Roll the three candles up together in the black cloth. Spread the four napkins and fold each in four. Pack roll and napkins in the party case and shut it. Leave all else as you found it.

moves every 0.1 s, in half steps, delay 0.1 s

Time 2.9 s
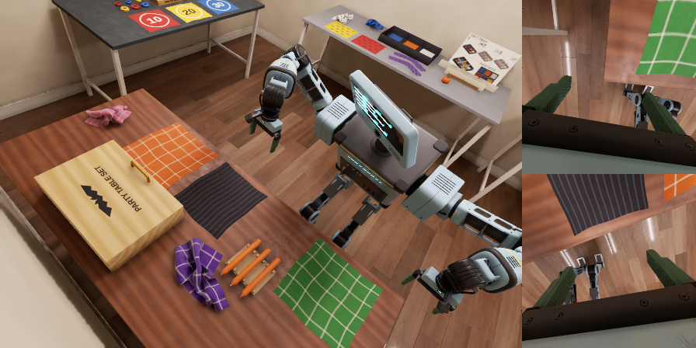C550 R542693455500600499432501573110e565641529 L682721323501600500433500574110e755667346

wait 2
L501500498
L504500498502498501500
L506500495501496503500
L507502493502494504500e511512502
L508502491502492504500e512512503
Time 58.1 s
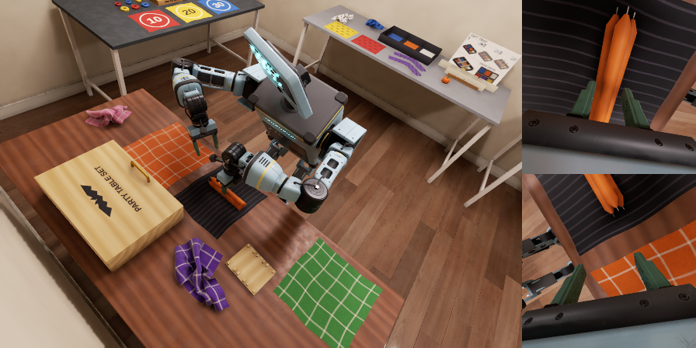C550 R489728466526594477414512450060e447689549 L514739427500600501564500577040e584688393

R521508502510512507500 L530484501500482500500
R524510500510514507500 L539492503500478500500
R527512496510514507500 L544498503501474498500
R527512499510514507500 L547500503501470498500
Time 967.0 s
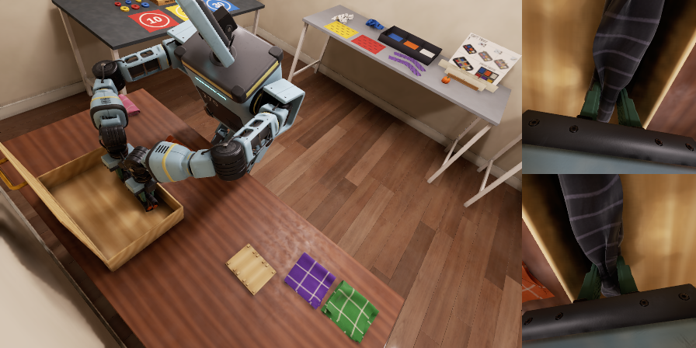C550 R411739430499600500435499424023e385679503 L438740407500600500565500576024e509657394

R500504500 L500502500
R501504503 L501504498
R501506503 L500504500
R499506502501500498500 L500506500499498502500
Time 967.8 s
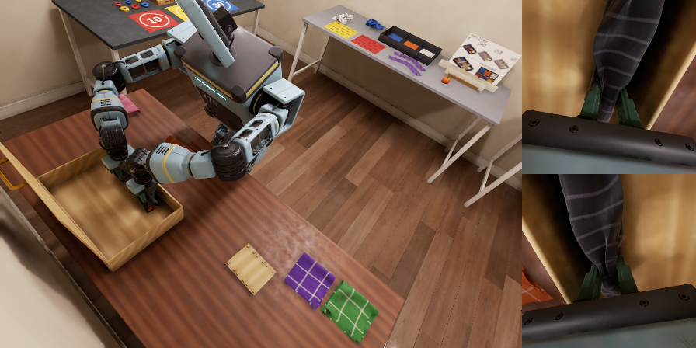C550 R411741430500600500436500424023e386680503 L438742407500600500565500576025e509659394

hold
hold
hold
hold
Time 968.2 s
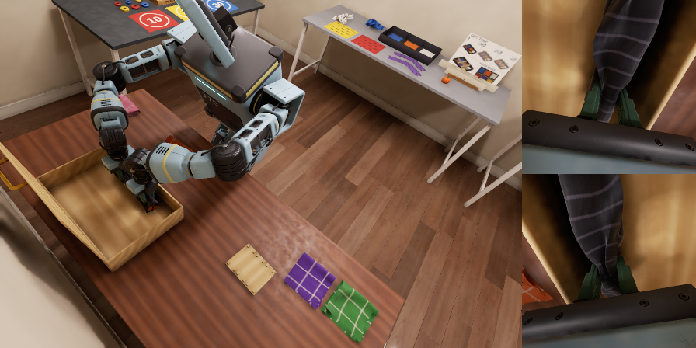C550 R411741430500600500436500424023e386680503 L438742407500600499564500576025e509658394

hold
R499500502500500500517 L500500500500500500515
hold
hold
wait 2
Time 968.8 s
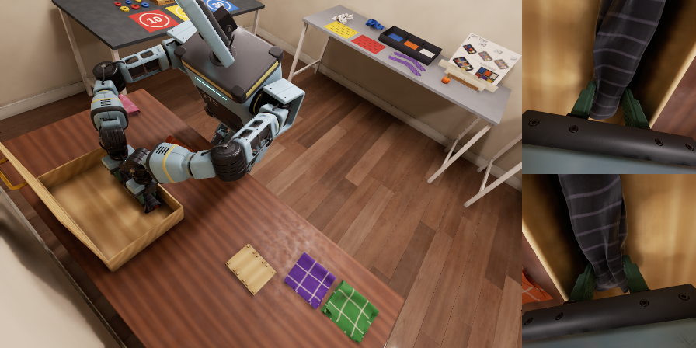C550 R411741430500600500436500424040e386680503 L438742407500600499565500576040e509659394

hold
hold
hold
hold
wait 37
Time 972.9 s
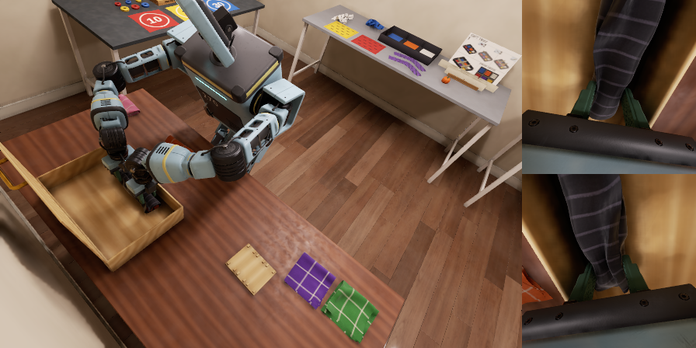C550 R411741430500600500436500424040e386680503 L438742407500600499565500576040e509658394

hold
hold
hold
hold
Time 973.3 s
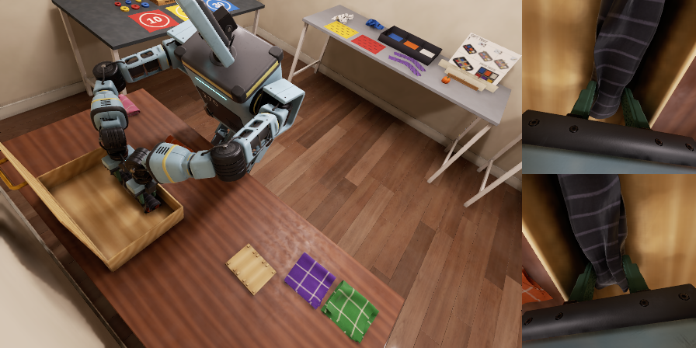C550 R411741430500600500436500424040e386680503 L438742407500600499565500576040e509658394

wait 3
R500498500
L500500500502500501500
hold
hold
R500500500498502499500 L500498500
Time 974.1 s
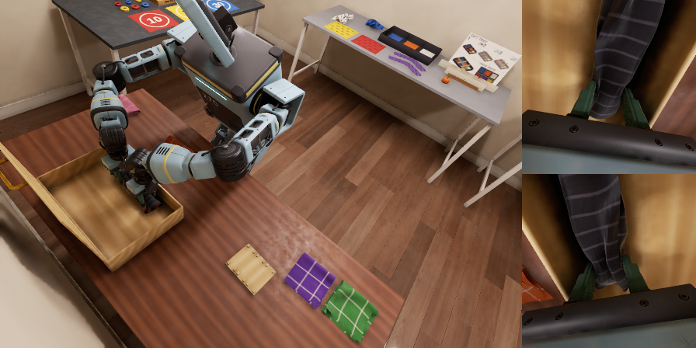C550 R411741430500600500436500424040e386680503 L438742407499600500564500576040e509659394

hold
hold
hold
hold
R500496500 L500496500
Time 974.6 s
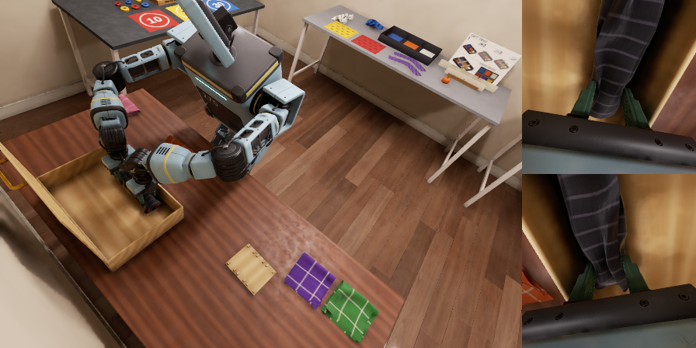C550 R411741430501600500435500424040e385680503 L438742407499600500564500576040e510659394

R500490500 L500492500
R500484500 L500486500
R502480501502498501500 L502482501
R500474500 L500476500
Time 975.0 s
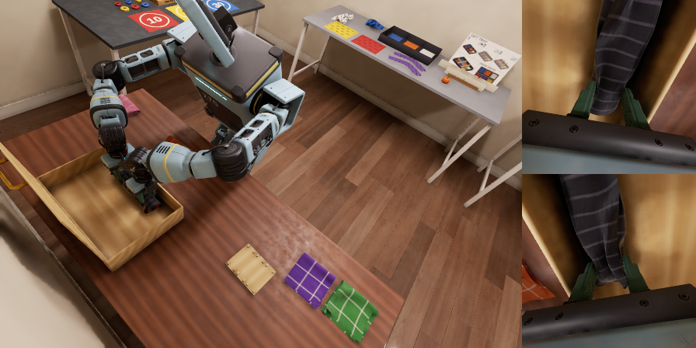C550 R411738430500600500435500424040e385679503 L438740407499600500564500576040e510658394

R501470498 L500472500501500498500
R501468498 L502470501
R502470501 L502468501
R502470501 L502468501
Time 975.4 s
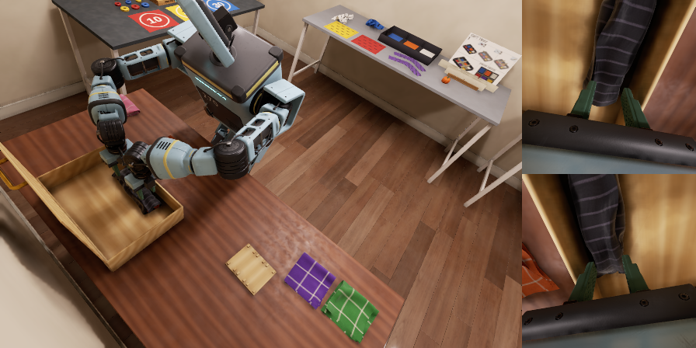C550 R411731430500600500436500423040e385675503 L438733407500600501565500576039e511654394

R502468501 L502470501
R502468501 L500470500e504480501
R502470501 L500470500e503476502
R502474501 L501474503
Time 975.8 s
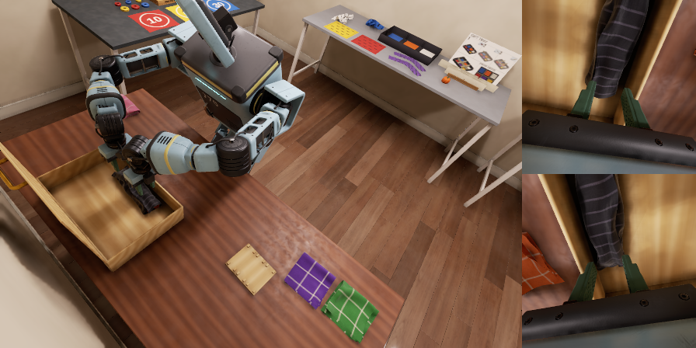C550 R412725430500600500436500423040e384673503 L439727407500600500564500577039e512651394

R500478500 L501476503
R500486500 L502484501
R500488500 L500490500
L500496500
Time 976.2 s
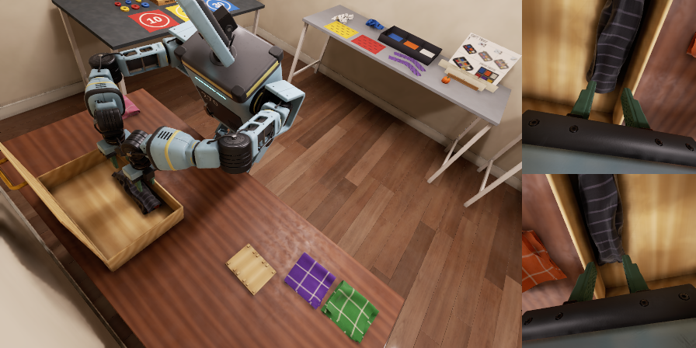C550 R412721430500600500436500423040e384671503 L439722407500600501564499576039e513648394

hold
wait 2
B498496500
B494488500
B490480499
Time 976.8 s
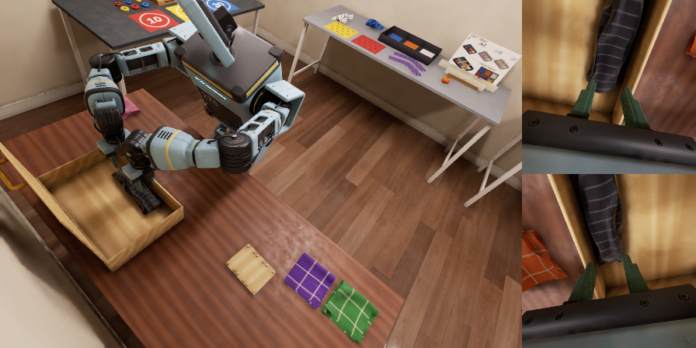C550 R412721431500600501436500423040e383670505 L439722408500600501564499576039e512648396

B488474499
B486470499
B485469500
B485470499
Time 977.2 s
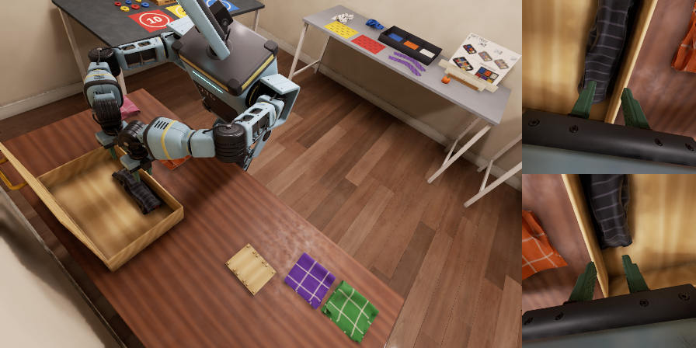C550 R406720444500600500435500424040e378670518 L433722420500600501565499576039e506648408

B487473499
B490479499
B493486500
hold
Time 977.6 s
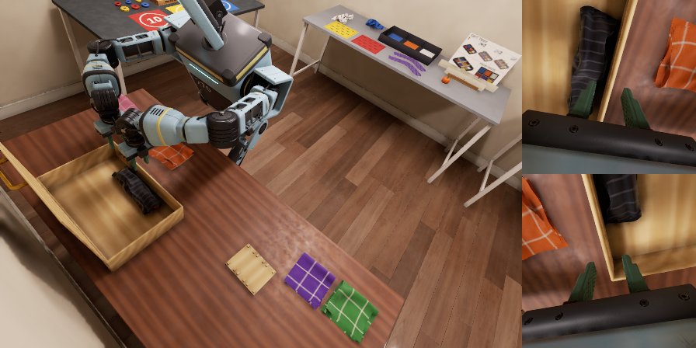C550 R401720455500600500435500424040e374670526 L428722431500600500565500576039e502648417

hold
hold
hold
hold
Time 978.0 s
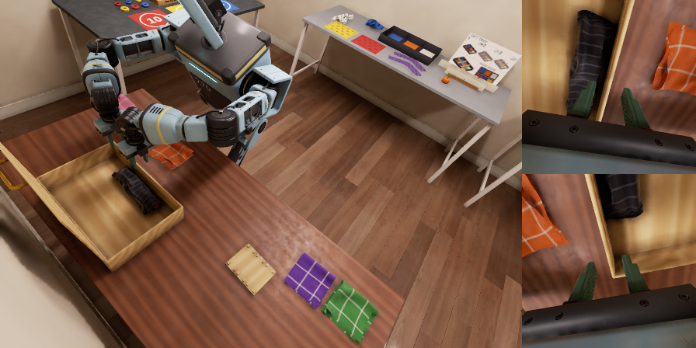C550 R401720455500600500435500424040e373670527 L428722432500600501565499576039e501648418

hold
hold
hold
R507500504500500500516 L504500505500500500516
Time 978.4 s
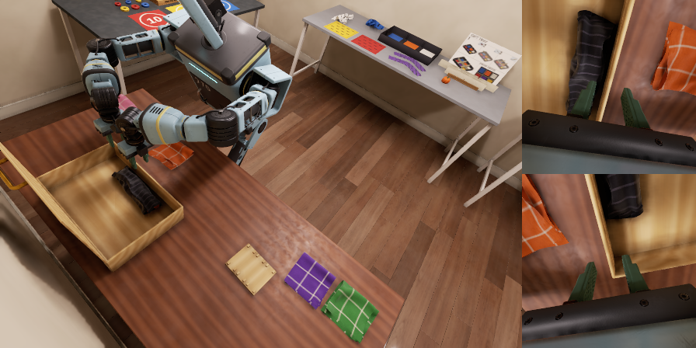C550 R401720455500600500435500424040e373670528 L428722432500600501565499576039e501648418

R514498512498500499500 L510498514499500502500
R524498518497500501500 L519498522499500504500
R532498524496500499500 L527498531
R542498531496500499500 L535496538499500504500
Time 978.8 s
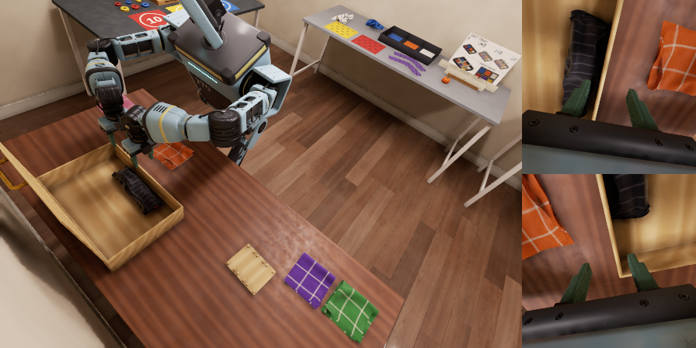C550 R404720458500600499435499424056e372671529 L430722436498600500565501576055e503647417

R550496536494500498500 L539496546500500507500e528484490
R554496539494500498500 L541496550500500507500e527484492
R552496540494500498500e497502508 L541496550499500504500e523486494
R551500539496500499500e494504508 L541500550499500504500e519488496
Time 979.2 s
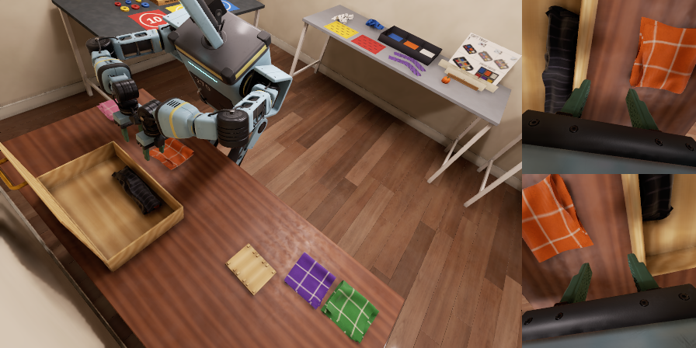C550 R415719466500600494435496424056e371672533 L439721446494600499565505576055e509644415

R550504541496498499500 L542506548501500506500e521492495
R548506540494498498500 L538508547501500506500
R548514540494500498500 L538514547499500504500
R545522540496500499500 L536522546499500504500
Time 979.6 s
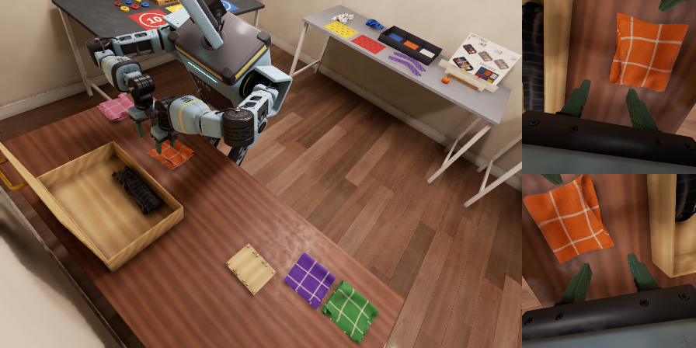C550 R425720475501599489436492424056e370673534 L447722456489599499564508576055e513642415

R544526539496500499500 L537526545501500506500
R544528539496500499500 L537530545501500506500
R542528541496498499500 L537530545499500504500e488510499
R542528541496498499500 L537528545499502504500
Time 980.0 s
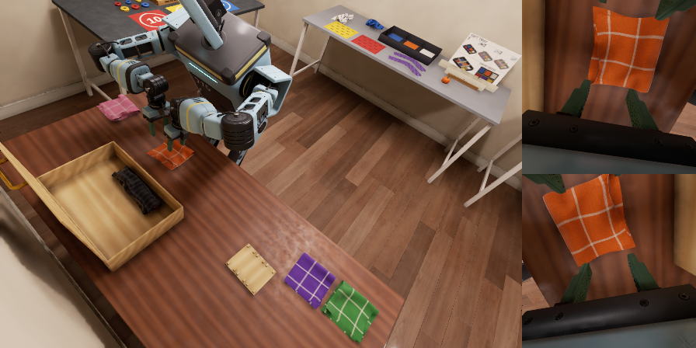C550 R435726483501599485436489424056e370678535 L455728466485599499564510576055e513645414

R541528540496500499500 L536528544499502504500
R537524535496500499500 L532526539499500504500
R531520529 L526520532
R521514522498500499500 L519514522501500503500
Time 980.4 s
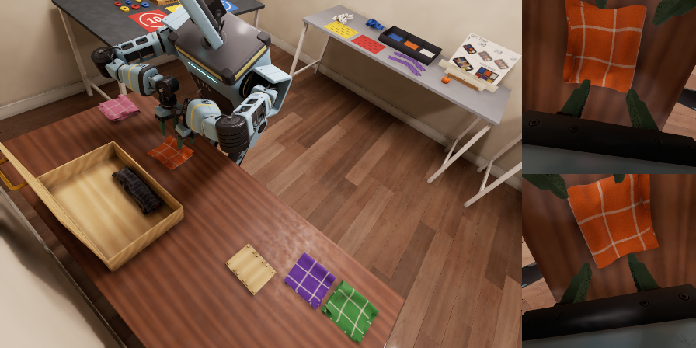C550 R444732492501598482436487424056e373685534 L463734476481598498564513576055e509650415

R514510515498500499500 L512510515
hold
R502502501 L501502503
hold
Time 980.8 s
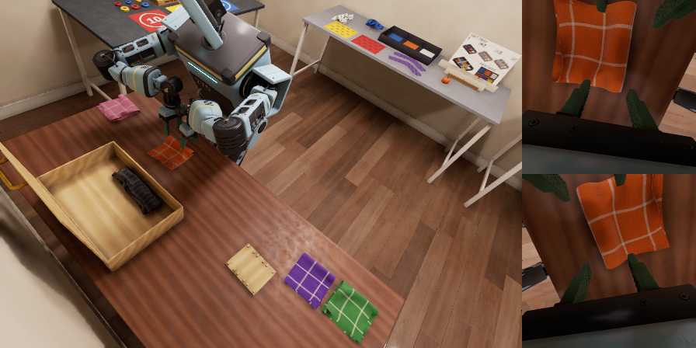C550 R446733494502598481436486425056e373687534 L465735478480598499564514576055e508652415

hold
R500504500500500500496 L501502498500500500496
R499506502503500499500 L502506501499500497500
R499512502506500499500 L503512502501500496500
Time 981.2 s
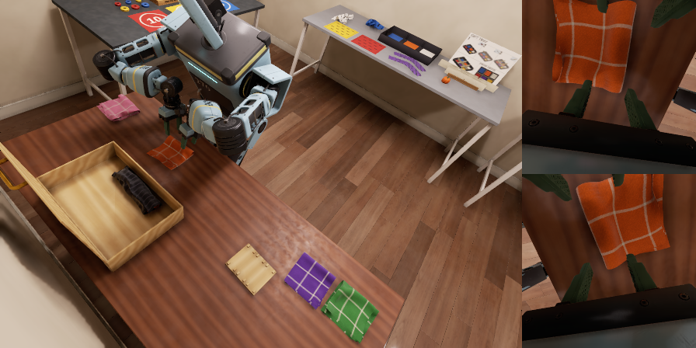C550 R446734494502598481436487425052e373687534 L465735478481598499564514576052e508652415

R498516503506500499500 L504516505502500494500
R498522503507500500500 L505520506503500492500
R498524503507500500500e502504501 L507524504501500491500
R499526502506500499500e502504501 L505526503500500493500
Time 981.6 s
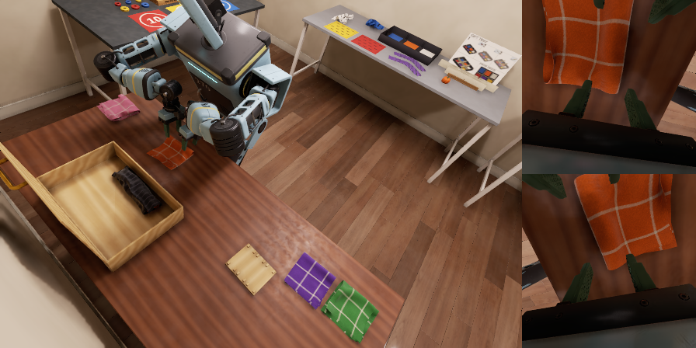C550 R445738495502599486436491424052e374688534 L466739479486599500564509576051e506654415

R499526502504500501500 L502526504501500496500
R499526502 L502526501
R500524500 L501524498e492510504
R500522500 L500522500e493510503
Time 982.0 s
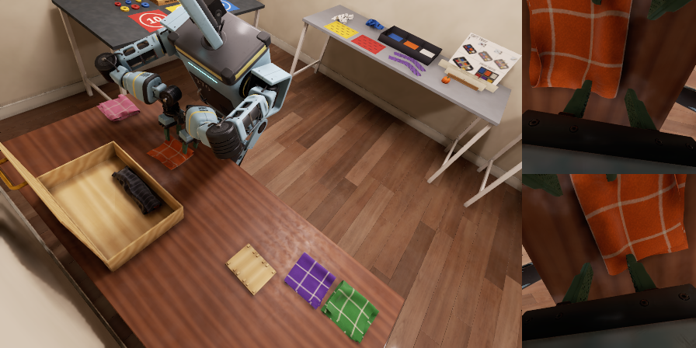C550 R445744495502599489436493424052e374691535 L467746479489599500565507576051e503659416

R499518502 L499518502
R498512499 L500514500
R500508500 L498508499
R500504500
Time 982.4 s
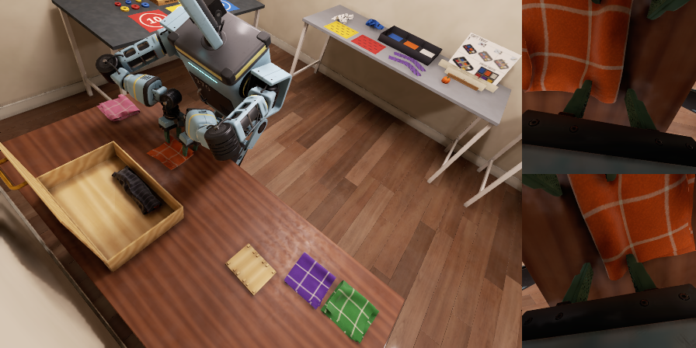C550 R445747495502599489436493424052e375692536 L466749479489599500565507576051e503661416

R500502500
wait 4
R500502500 L500502500
L500504500
R500502500501500498500
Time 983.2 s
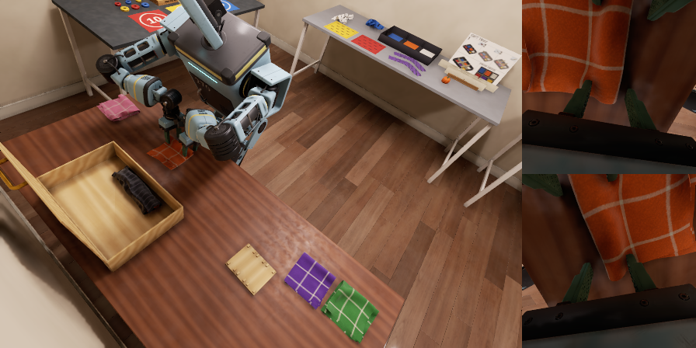C550 R445748495502599489436493424052e375693536 L466749479489599500565507576051e503661416

R500504500 L500504500
R500504500 L502504501
R500504500 L502504501501500498500
R500504500 L500504500
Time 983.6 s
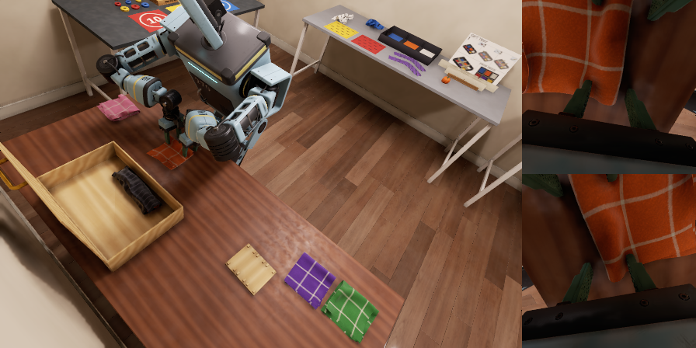C550 R445748495503599489436493424052e375693536 L466750479488599500565507576051e503662416

R500500500 L500500500500500500500
hold
hold
hold
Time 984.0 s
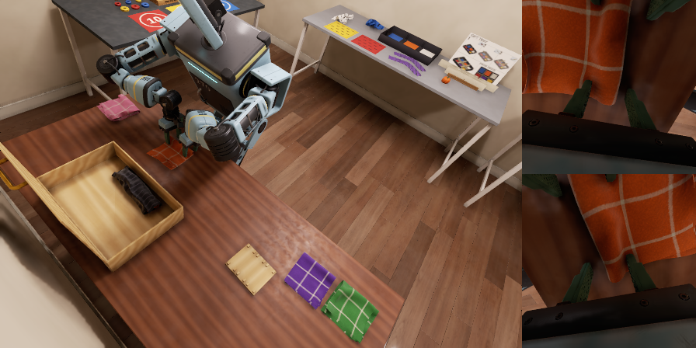C550 R445748495503599489436493424052e375693536 L466750480489599500565507576051e503662416

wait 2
R500500500500500500497 L501500498500500500497
L499500497
R499500497500500500497 L498500496500500500497
R498500496500500500497 L497500498
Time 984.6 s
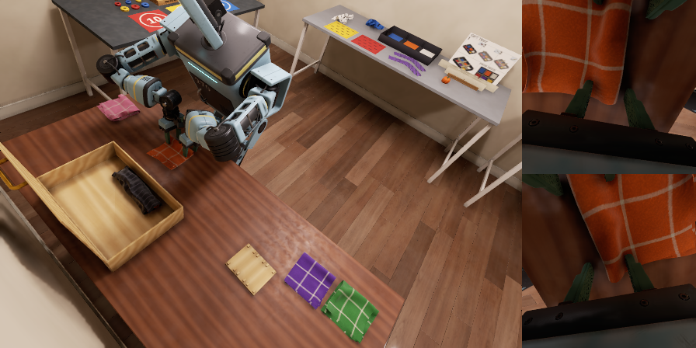C550 R445748495503599489436493424049e375693536 L466750479489599500565507576045e503662416

R496500495 L497500498500500500497
R495500497500500500497 L497500498
R497500498 L496500495500500500497
R498500496500500500497
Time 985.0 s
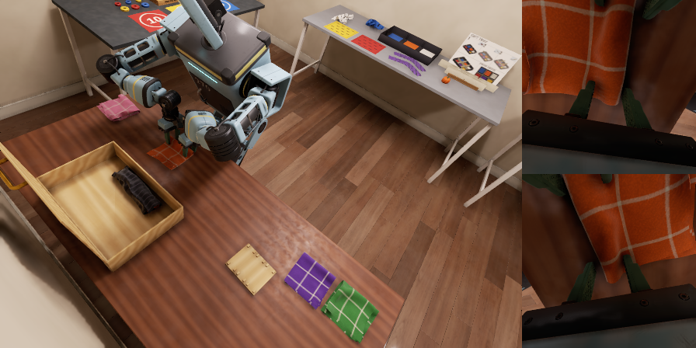C550 R444748494503599489436493424043e374693536 L466750479489599500565507576042e503662416

R498500496 L498500496500500500497
R497500498500500500497 L497500498
R497500498 L497500498500500500497
R498500496500500500497 L497500498
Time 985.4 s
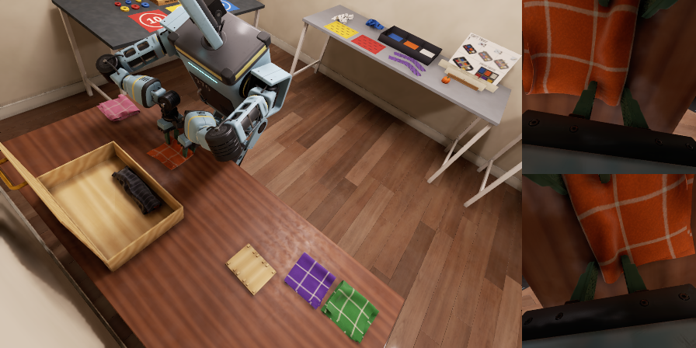C550 R444748493503599489436493424037e374693536 L465750478489599500565507576033e503661416

R498500496 L498500496500498500497
R498500496500500500497 L498500496
R497500498 L497500498500500500497
R497500498500500500497 L497500498
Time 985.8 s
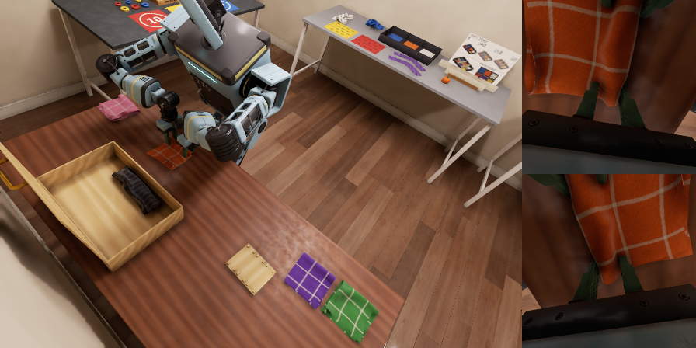C550 R443748492503599489436493424031e374692536 L465750477489599500564507576030e504661416

R498500496 L497502498500500500497
R498502496500500500497 L498502496
R498502496 L498500496500500500497
R498502496500500500497 L498500496
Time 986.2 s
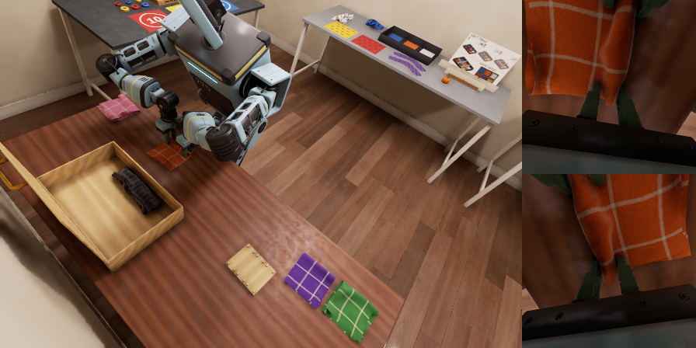C550 R443749492502599489436493424025e374692536 L464750476489599500564507576022e504661416

R498502496 L497500498500500500497
R498504496500500500497 L497502498
L496502495500500500497
R497502498500500500497
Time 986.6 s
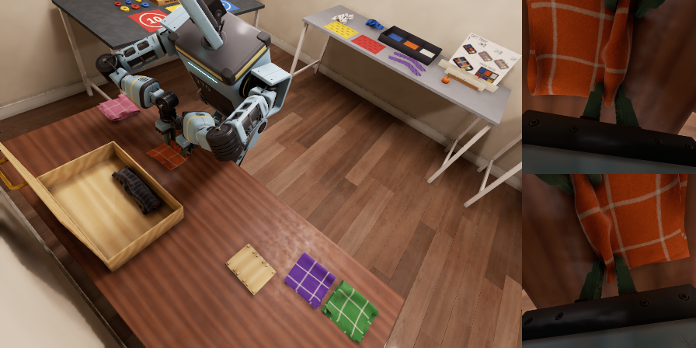C550 R442749491502599489436493424020e374692536 L463750476489599500564507576017e504661416

R495502497 L498500496500500500497
R495502497500500500497
L498502499500500500497
R500504500500500500497
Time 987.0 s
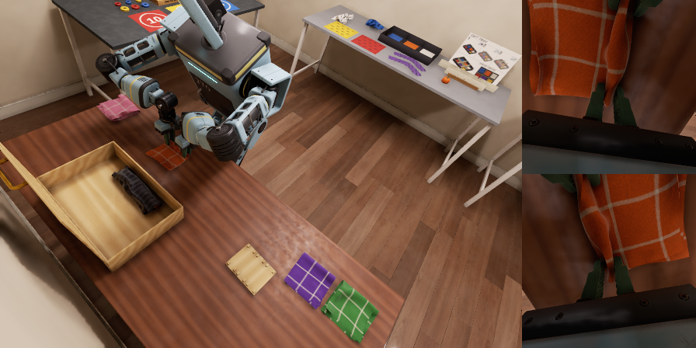C550 R442749491502599489436493424017e374692537 L463750475489599500564507576015e504661416

L500502500500500500497
R500504500500500500492 L500502500500500500493
R500504500500500500492 L500502500500500500494
hold
